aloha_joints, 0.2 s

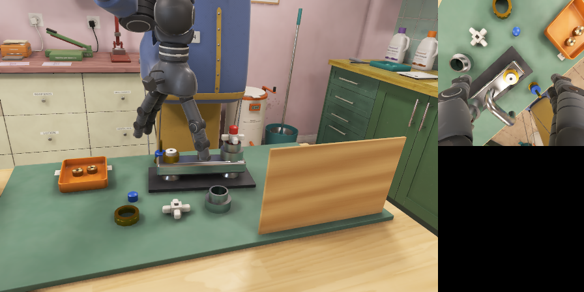R joints 123 35 -122 114 -70 20 -57, 700 -189 120, -2 -2 -100, -75 -67 2, 152, tips 0 -92 177, 15 91 178, -15 91 178. Torso joints 622. Base. Camera 1365 -271 410, -88 26 -41, 25 97 6
[2.140, 0.612, -2.122, 1.984, -1.226, 0.348, -1.002, 1.00, 0.000, -0.092, 0.177, 0.015, 0.091, 0.178, -0.015, 0.091, 0.178, 0.622, 0.000, 0.000, 0.000]

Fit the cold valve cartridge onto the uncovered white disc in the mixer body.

[2.146, 0.618, -2.119, 1.996, -1.230, 0.350, -0.996, 0.93, 0.000, -0.080, 0.177, 0.015, 0.078, 0.178, -0.015, 0.079, 0.178, 0.622, 0.000, 0.000, 0.000]
